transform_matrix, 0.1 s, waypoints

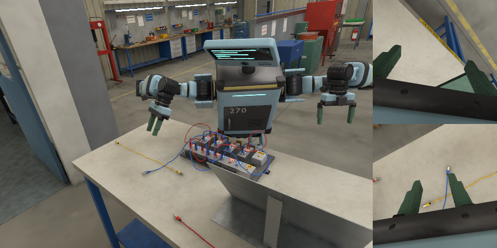R 467 -458 238, 34 -40 -85, -75 -67 1, 46. L 372 336 208, 19 0 -98, 0 100 0, 110. Base. Camera 1287 -168 686, -88 -14 -45, -11 99 -10
right matrix: 0.571 -0.747 0.341 0.467 -0.630 -0.665 -0.401 -0.458 0.527 0.014 -0.850 0.238; gripper: 0.046
left matrix: -0.981 0.000 0.195 0.372 0.001 1.000 0.004 0.336 -0.195 0.005 -0.981 0.208; gripper: 0.110
base: 0.000 0.000 0.000

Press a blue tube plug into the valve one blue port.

right matrix: 0.399 -0.861 0.314 0.470 -0.654 -0.507 -0.561 -0.483 0.643 0.018 -0.766 0.189
left matrix: -0.984 -0.003 0.179 0.371 -0.002 1.000 0.006 0.335 -0.180 0.006 -0.984 0.208
